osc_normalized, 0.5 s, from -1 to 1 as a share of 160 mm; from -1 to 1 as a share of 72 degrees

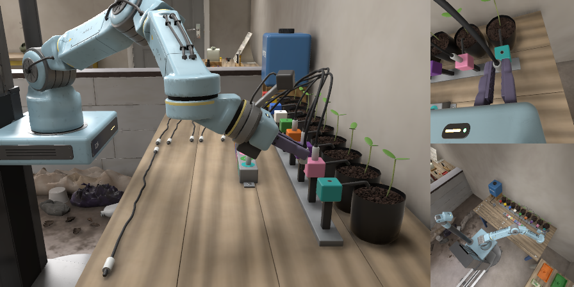R 663 -510 155, 88 0 -47, 0 -100 0, 11. Base. Camera 529 -1087 359, 0 95 -31, 100 0 -1

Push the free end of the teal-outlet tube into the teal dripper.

[0.123, -0.007, -0.010, 0.000, 0.000, 0.000, 0.99, 0.000, 0.000, 0.000]
